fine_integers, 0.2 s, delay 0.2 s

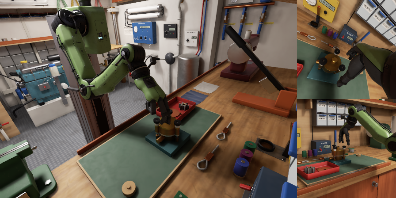R 591 -309 1047, 0 -1 -100, 86 -51 0, 90, tips 15 -9 124, 22 103 125, 5 89 125, -10 40 66. Camera 772 -700 1347, -41 77 -48, 90 44 -6
59107,-30932,104717,27219,15585,-44,8985,1483,-878,12392,2184,10313,12486,495,8900,12543,-994,4032,6591

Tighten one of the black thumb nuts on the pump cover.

59182,-30765,104705,27152,15704,-42,9524,1479,-801,12405,2347,9878,12519,607,9922,12546,-992,4032,6567
